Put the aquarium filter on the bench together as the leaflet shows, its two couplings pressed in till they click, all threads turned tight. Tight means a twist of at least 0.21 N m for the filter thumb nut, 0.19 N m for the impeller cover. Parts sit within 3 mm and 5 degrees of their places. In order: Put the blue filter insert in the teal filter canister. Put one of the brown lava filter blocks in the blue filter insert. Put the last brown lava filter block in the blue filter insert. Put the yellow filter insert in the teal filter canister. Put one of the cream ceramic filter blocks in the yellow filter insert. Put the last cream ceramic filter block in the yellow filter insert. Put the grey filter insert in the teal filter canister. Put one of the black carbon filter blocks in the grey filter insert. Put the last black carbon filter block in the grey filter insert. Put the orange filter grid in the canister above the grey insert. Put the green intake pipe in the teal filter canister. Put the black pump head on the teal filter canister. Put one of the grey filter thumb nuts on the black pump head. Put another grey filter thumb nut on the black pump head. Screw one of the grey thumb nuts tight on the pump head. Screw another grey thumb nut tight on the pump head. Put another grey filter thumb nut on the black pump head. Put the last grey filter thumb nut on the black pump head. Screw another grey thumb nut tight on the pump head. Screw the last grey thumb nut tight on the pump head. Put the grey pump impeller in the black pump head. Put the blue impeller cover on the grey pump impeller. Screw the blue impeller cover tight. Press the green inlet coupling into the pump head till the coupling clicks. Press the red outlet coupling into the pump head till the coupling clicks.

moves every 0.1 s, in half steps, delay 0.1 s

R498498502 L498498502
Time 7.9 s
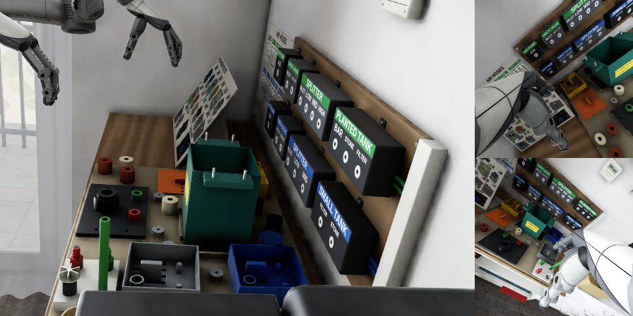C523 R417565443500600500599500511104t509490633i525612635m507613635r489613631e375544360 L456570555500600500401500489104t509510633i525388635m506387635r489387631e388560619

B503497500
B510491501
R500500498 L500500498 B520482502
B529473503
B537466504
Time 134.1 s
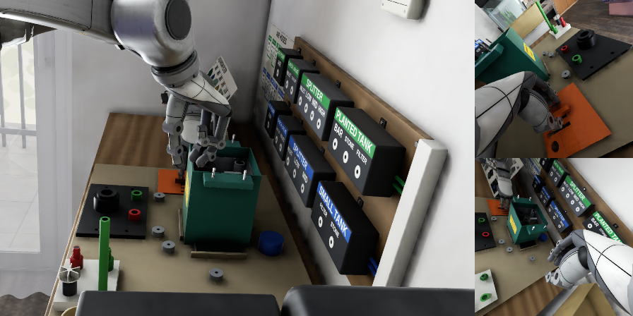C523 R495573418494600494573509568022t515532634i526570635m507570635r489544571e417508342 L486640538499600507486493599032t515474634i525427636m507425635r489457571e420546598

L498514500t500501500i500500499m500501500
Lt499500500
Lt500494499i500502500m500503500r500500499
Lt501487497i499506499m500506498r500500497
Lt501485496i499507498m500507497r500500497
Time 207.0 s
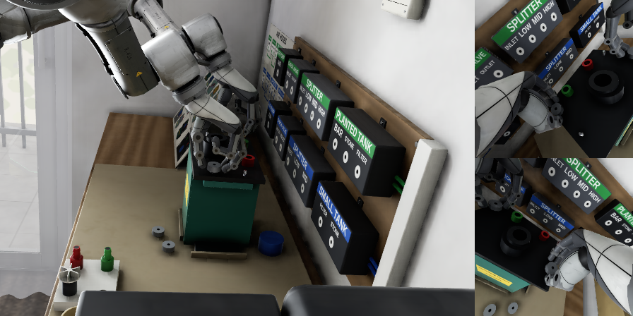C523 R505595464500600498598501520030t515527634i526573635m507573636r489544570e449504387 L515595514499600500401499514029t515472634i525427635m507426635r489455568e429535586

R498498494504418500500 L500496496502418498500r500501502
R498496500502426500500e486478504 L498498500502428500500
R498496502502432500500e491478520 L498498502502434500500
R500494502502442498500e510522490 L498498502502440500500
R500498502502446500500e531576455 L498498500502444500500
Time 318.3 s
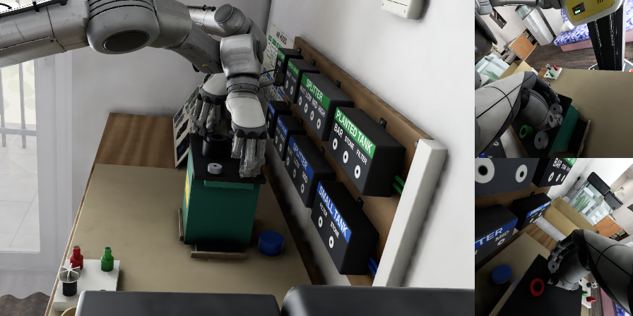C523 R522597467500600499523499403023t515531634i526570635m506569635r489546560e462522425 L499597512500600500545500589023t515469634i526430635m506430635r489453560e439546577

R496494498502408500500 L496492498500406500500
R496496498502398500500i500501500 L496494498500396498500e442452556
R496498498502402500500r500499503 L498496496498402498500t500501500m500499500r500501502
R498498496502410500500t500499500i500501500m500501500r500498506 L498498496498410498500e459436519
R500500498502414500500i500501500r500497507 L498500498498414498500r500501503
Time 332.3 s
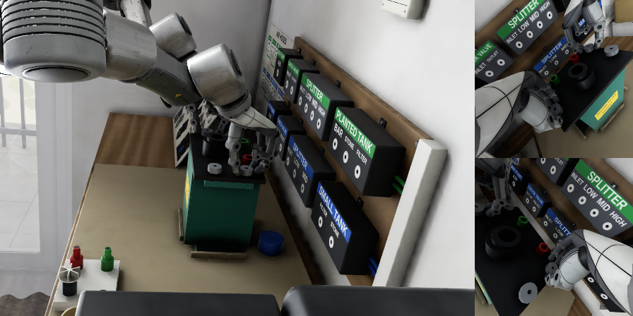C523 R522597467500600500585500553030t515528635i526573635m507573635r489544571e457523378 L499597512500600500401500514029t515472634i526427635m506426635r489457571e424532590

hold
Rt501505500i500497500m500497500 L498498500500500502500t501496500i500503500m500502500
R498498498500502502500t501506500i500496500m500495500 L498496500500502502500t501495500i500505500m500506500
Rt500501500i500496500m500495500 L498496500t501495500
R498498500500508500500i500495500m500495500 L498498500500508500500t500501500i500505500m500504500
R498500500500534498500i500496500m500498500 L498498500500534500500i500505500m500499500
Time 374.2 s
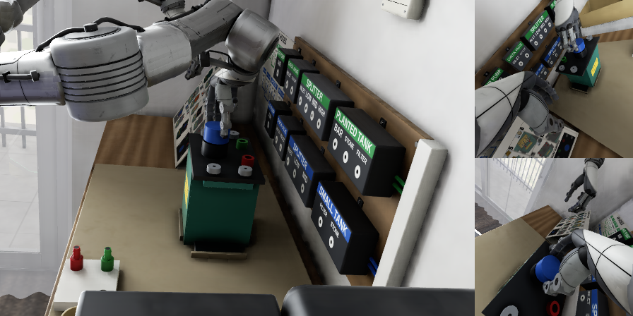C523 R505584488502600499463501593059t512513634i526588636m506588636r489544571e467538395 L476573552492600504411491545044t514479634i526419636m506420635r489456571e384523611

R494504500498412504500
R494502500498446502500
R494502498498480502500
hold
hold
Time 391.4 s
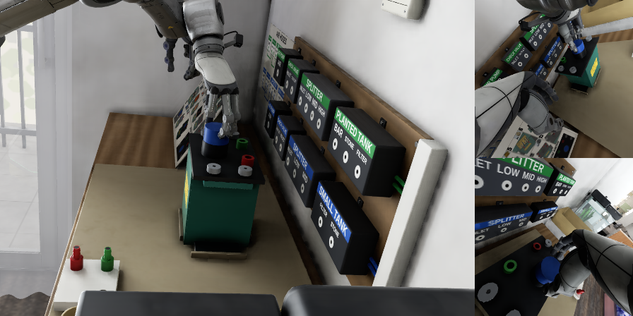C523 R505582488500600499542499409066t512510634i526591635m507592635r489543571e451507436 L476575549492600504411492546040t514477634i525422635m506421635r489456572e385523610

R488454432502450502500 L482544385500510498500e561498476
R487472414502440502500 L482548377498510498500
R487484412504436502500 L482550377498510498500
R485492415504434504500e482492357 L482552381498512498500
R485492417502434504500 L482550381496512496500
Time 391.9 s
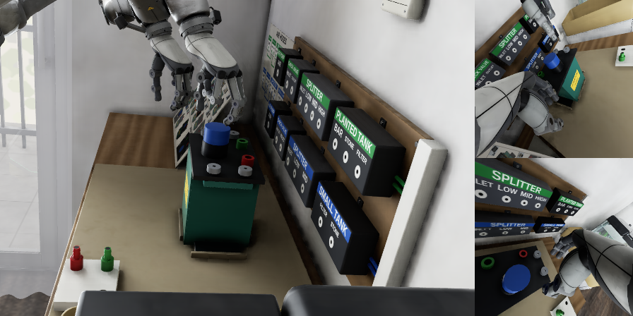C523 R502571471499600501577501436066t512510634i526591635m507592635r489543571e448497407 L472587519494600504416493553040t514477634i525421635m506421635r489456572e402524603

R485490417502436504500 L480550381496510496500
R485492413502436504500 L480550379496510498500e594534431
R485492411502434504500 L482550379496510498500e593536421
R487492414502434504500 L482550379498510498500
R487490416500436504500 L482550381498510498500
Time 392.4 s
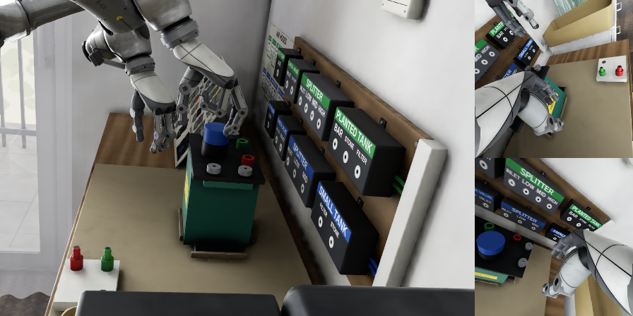C523 R499569448495600499600505495066t512510634i526591635m507592635r489543571e438502368 L468601487497600503421496562040t514477634i525421635m506421635r489456572e428532586

R487490416500436504500 L482550383496510496500
R487492418500436504500e442534422 L482550385496510496500
R486496422500438504500 L482550383496510498500
R488514436500448504500 L484550383496510498500e546550389
R491534454498462504500 L485552391498510496500e535552395
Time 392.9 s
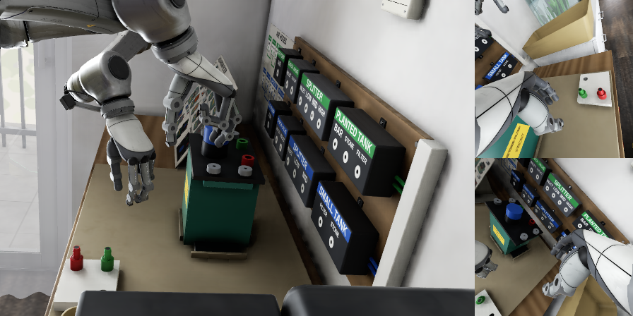C523 R495568425494600495584507554066t512510634i526591635m507592635r489543571e423513342 L463615453498600501428498569040t514477634i525421635m506421635r489456572e448546559

R495526476498480502500 L489558420498508496500e523564421
R496508496 L492562452e514566452
L495540482496502498500e505542480
L498512498e502516498
hold
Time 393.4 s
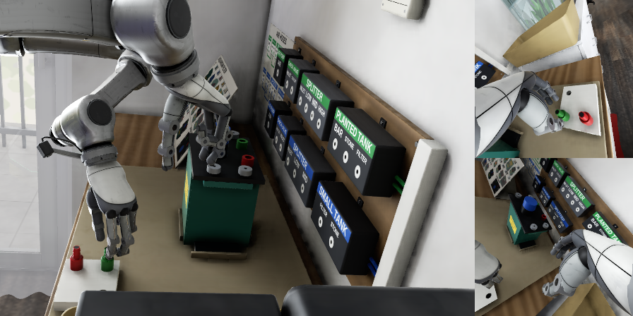C523 R495573418494600494573509568066t512510634i526591635m507592635r489543571e420516338 L461629434500600500432500573040t514477634i525421635m506421635r489456572e454559540

L500500502500500500500
hold
hold
hold
R498498504 L498496504
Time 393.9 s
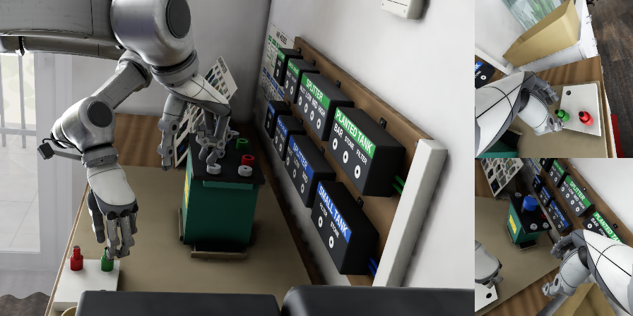C523 R495573418494600494573509568066t512510634i526591635m507592635r489543571e420516338 L461630434500600500432500574040t514477634i525421635m506421635r489456572e454560540

R498498506 L498496506
hold
hold
hold
L498518502t500498500i500502500m500502500
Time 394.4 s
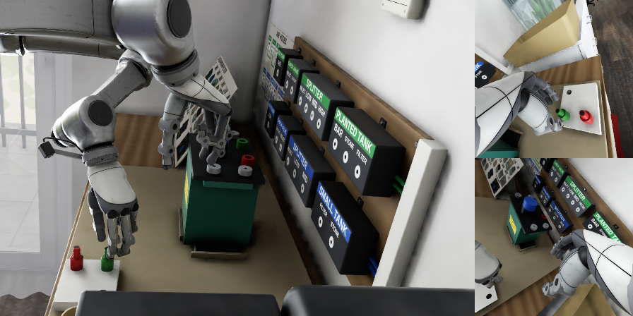C523 R495573419494600494573509568066t512510634i526591635m507592635r489543571e420516339 L461630435500600500432500574040t514477634i525421635m506421635r489456572e454559540

L498536502m500501500
L498540502500498500500t500493499i500504499m500503499r500500498
L496534502t500501500i500501500m500499500r500501500
L496518502t500497500i500502500m500502500r500500499
L498504502t500502501i500499501m500500501r500500501
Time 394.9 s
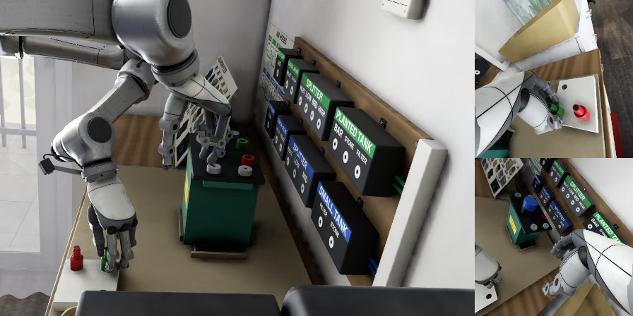C523 R495573419494600494573509568066t512510634i526591635m507592635r489543571e420516339 L461638435500600500432500573034t515474634i525424635m506422635r489457571e453567540

Li500499500
hold
Lt500498500i500503500m500502500
Lt501495500i500505500m500505500
Lt501495500i500505500m500505500
Lt501495500i500505500m500505500
Lt501496500i500505500m500505500
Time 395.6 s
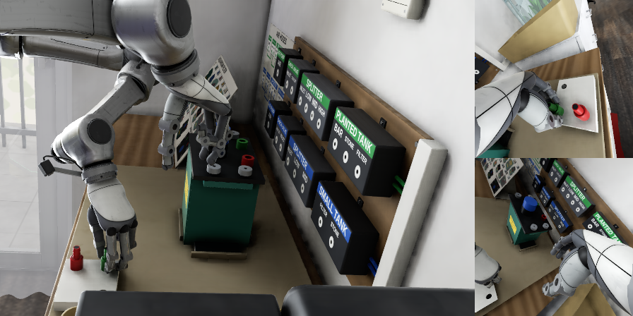C523 R495573419494600494573509568066t512510634i526591635m507592635r489543571e420516339 L461639435500600500432500573026t515470634i525428635m506427635r489457571e453568540

Lt501496500i500505500m500505500
Lt501496500i500505500m500505500
Lt500501500i500500499m500505500
Lt501490497i499505498m500504498r500500499
Lt502478493i498510497m500508496r500500497
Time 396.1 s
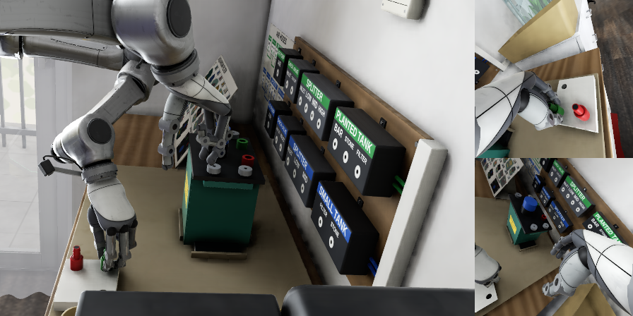C523 R495573419494600494573509568066t512510634i526591635m507592635r489543571e420516339 L461638435500600500432500573019t515468635i526433635m506434636r489457571e453568540

L498494502t502477492m500508495
L498474502t502480493i499510497m500508496r500500497
L498452502t502480493i499511496m500509496r500500497
L496440500t502480494i498512496m499510496r500500497e502446500
L496438500t502480493r500500497
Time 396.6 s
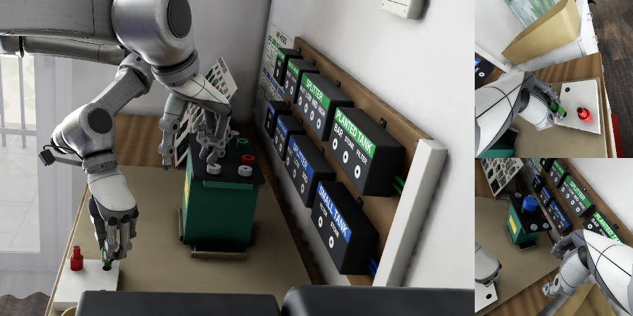C523 R495573419494600494573509568066t512510634i526591635m507592635r489543571e420516339 L461633435500600500431500573015t516465634i526434636m507433635r489457567e454564541

L498436502t502479493r500499497
L498432502t502478492i498512496m500510496r500499497
L498424502t502478492r500499497
L498416502t502477492i498513496r500499498e490430506
L500406504t502477491m500511495r500499498e484420505
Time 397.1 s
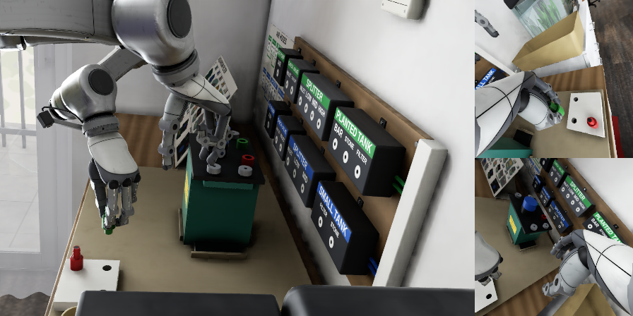C523 R495573419494600494573509568066t512510634i526591635m507592635r489543571e420516339 L461613435500600500431500573015t516465634i526434635m506434635r489455562e453548541

L506400510t502476491i497513495r500499499e480420513
L527406533t502475491i497514495m500512495r500499499e475432537
L550418560t502474490e470448559
L567434580t502473489i497515494m499513494e468464573
L577446590t503473490e468476573
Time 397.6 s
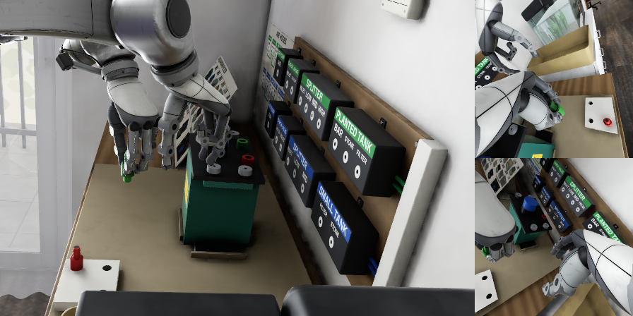C523 R495573418494600494573509568066t512510634i526591635m507592635r489543571e420516339 L469589444500600500432500573015t516465634i526434636m507434635r489454560e446529550

L579450591t502473490e468482567
L579450591t502473490
L579450593t502473490
L579450593t502473490
L579450593t502473490
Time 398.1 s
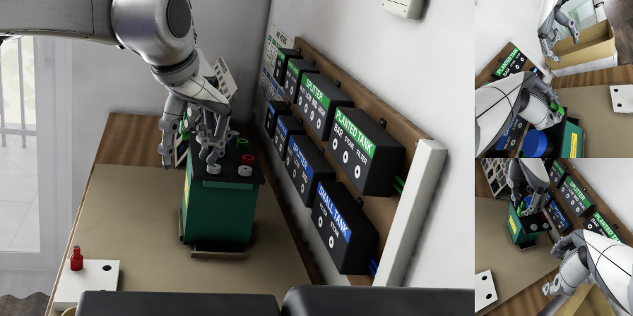C523 R495573418494600494573509568066t512510634i526591635m507592635r489543571e420516338 L491576469500600500432500573015t516465634i526434635m506434635r489454560e437524568

L579452595t502473490
L577454592t502473490
L577462590t502473490
L568496580t502473490e506518502
L554536566t502473490e510530504
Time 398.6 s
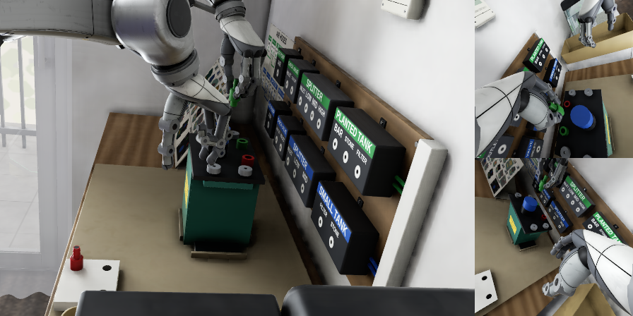C523 R495573419494600494573509568066t512510634i526591635m507592635r489543571e420516338 L513564494500600499432500573015t516465634i526434635m506434635r489454560e434525574

L533568541t502473490e512542508
L513582518t502473490e512544508
R496498502 L500576504t502473490e510538506
L496560500t502473490e506532506
L494534500t502473490e506518500
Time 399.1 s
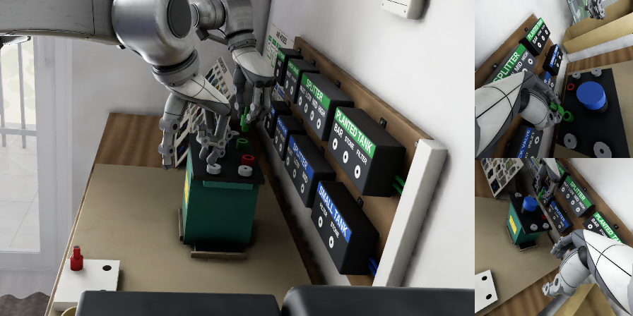C523 R495573419494600494573509568066t512510634i526591635m507592635r489544571e420516338 L520583501500600500432500573015t516465634i526434635m506434635r489454560e436535577

Lt502473490
Lt502473490
L498498502t502473490
Lt502473490
L500504502t502473490
L500506502498500500500t502473490
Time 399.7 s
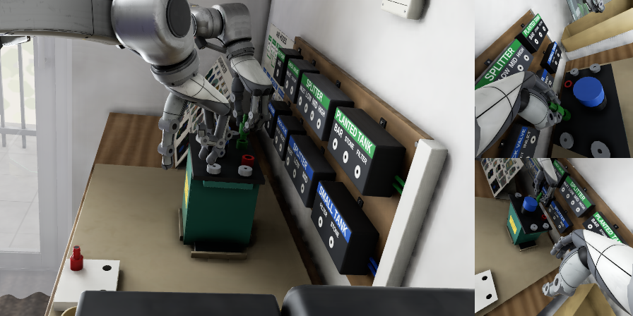C523 R495573419494600494573509568066t512510634i526591635m507592635r489543571e420516338 L520586501500600500432500573015t516465634i526434635m506434635r489454560e436537578

L498508502t502473490
L498508502t501473490m500512495
L498506502t501473490
L498508502t501473489
Lt501473489
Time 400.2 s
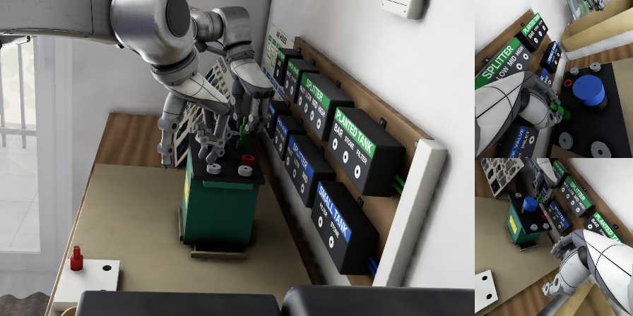C523 R494573419494600494573509568066t512510634i526591635m507592635r489543571e420516338 L520588502500600499432501573015t516465634i526434635m506434635r489454560e436538578

Lt501473489
Lt501473489
Lt501473490
Lt501473490m500511495
L498504502t501473490
L500500502t501473489
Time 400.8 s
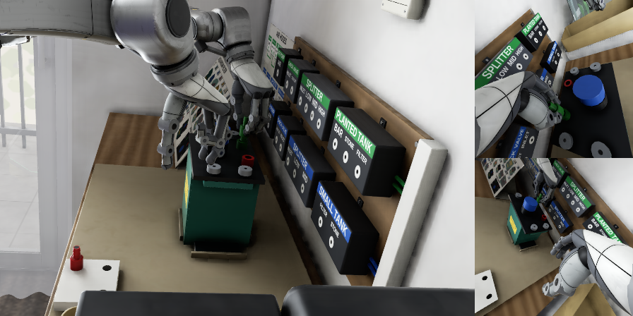C523 R494573419494600494573509568066t512510634i526591635m507592635r489543571e420516339 L520588502500600499432501573015t516465634i526434635m506435635r489454560e436538578

Lt501473489
L498500504t501473489
L494500504t501473489
L492500504t501473490
L492500502t501473490
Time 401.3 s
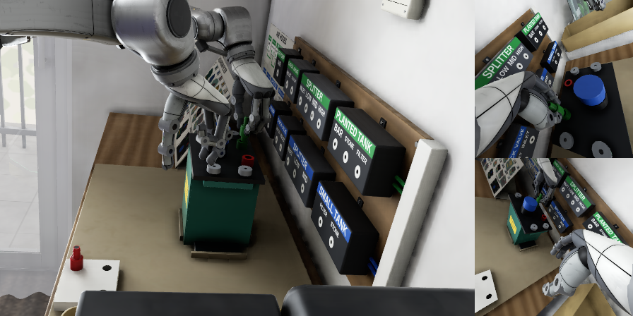C523 R495573419494600494573509568066t512510634i526591635m507592635r489543571e420517338 L520588502500600499432501573015t516465634i526434635m506434635r489454560e436538578

L494500498t501473490
L496500496t501473490
L498500496t501473490
L502500498t501473489
L502498500t501473489
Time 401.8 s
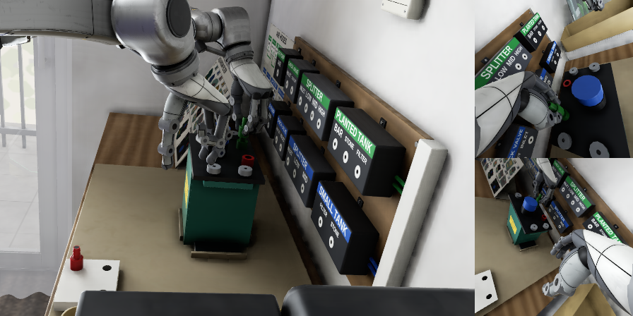C523 R495573419494600494573509568066t512510634i526591635m507592635r489543571e420516338 L519588501500600499432500573015t516465634i526434635m506434635r489454560e436538578

L502498502t501473489
L502498504t501473490
L500498506t501473490
L498498506t501473490
Lt501473490
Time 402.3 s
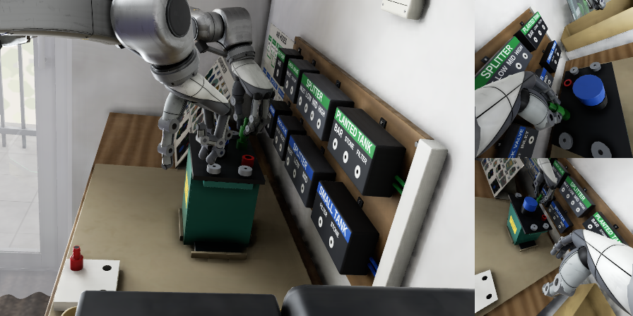C523 R495573419494600494573509568066t512510634i526591635m507592635r489543571e420516339 L520588502500600499432500573015t516465634i526434635m506434635r489454560e436538578

L496500500t501473490i497515495
Lt501473490
L498502500t501473490
L498502502t501473490
Lt501473490
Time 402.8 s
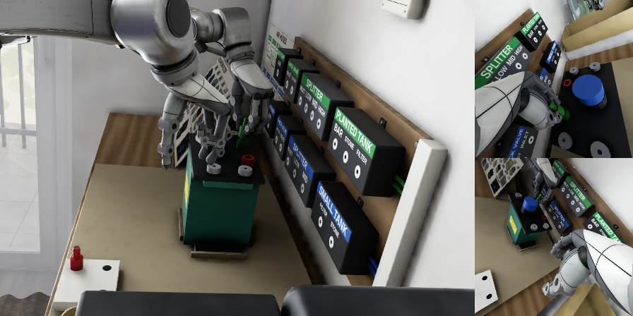C523 R494573419494600494573509568066t512510634i526591635m507592635r489543571e420516338 L520588501500600499432500573015t516465634i526434635m506434635r489454560e436538578

Lt501473490
Lt501473490
L498502502t500473490
L498506502t500473490
L498512502t500473490
L498516502t500473490
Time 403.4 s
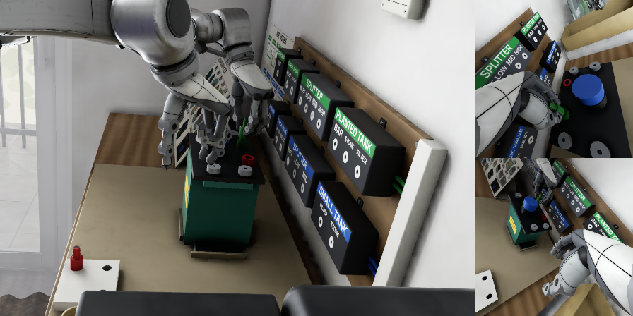C523 R494573419494600494573509568066t512510634i526591635m507592635r489543571e420516339 L520589501500600499432501573015t516465634i526434635m506434635r489454560e436539578

L498520502t500473490
L500520502t500473490
L498522502t500473490
L498526502t500473490
L500530502t500473490
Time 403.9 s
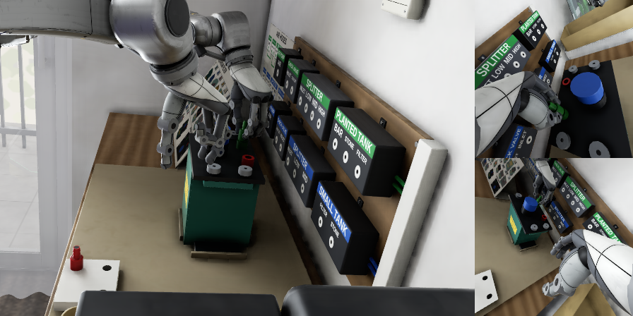C523 R494573419494600494573509568066t512510634i526591635m507592635r489543571e420516339 L520590501501600499432501573015t516465634i526434635m506434635r489454560e436540578

L500530502t503473490i498514495m500512495
L500522502t503472489
L500514502t503472489
L500506502t503472489
L500500502t503472489
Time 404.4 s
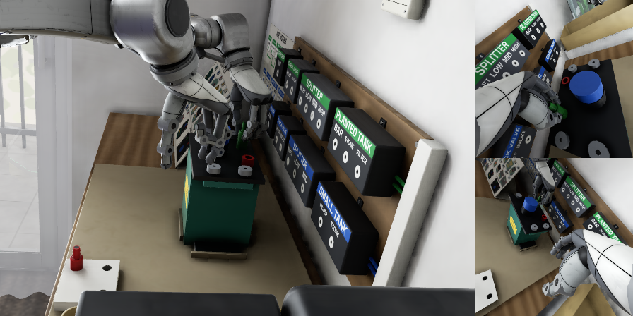C523 R494573419494600494573509568066t512510634i526591635m507592635r489543571e420516339 L520592501500600499431501573015t516466634i526435635m507435635r489454560e436541578

L498496502t503472489e502494496
L498492502t503472489e500490496
L498490502t503472489m499512494
Lt503472489
Lt503472489
Lt503472489
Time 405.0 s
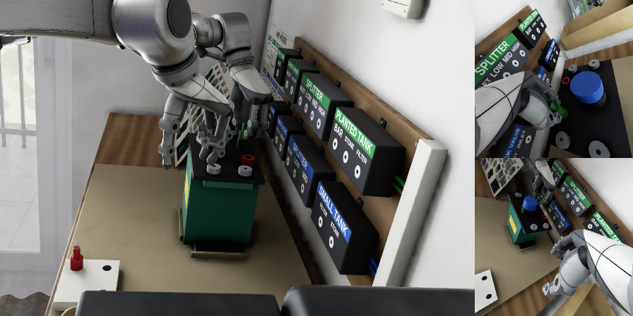C523 R495573419494600494573509568066t512510634i526591635m507592635r489543571e420516338 L520591502500600499432500573015t516466634i526435635m507435635r489454560e436539578

Lt503472489
Lt503472489
L498498500t503472489
L498504500t503472489
L498506502t503472489
Lt503472489
Lt503473489
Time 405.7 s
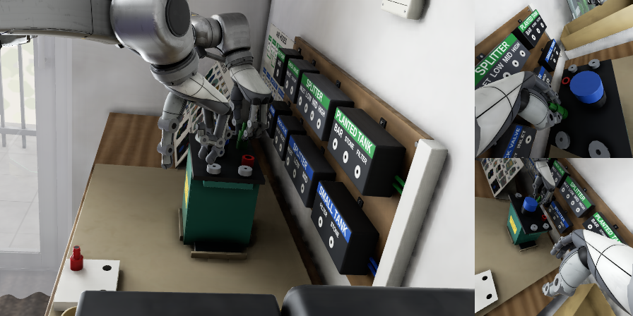C523 R494573419494600494573509568066t512510634i526591635m507592635r489543571e420516338 L520591501500600499432501573015t516466634i526435635m507435635r489454560e436539579

Lt503472489
Lt502479493i498510497m499509496
Lt501493498i499504499m500503499
Lt500501500i500499500m501500500
Lm500499500
L498504502i500499500m500499500
Lt500500499i500499500m500499500
Lt500502500i500497500m500497500
Lt499506500i499492500m500493500r500501503
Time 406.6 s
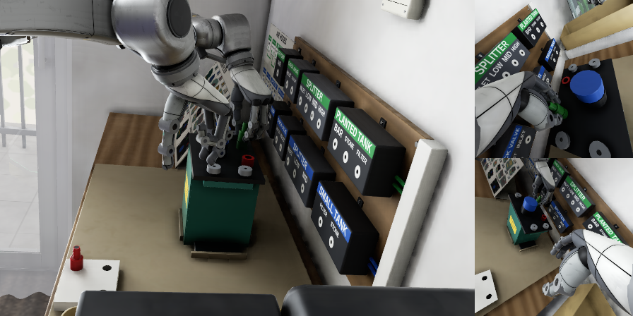C523 R495573419494600494573509568066t512510634i526591635m507592635r489543571e420516338 L520592502500600499432501573019t515468634i527432636m507433635r489454560e436540578

Lt498509500i499490500m500490500r500502506
Lm500492500r500503507
Lr500501506
Lt500501500m500498500r500500505
hold
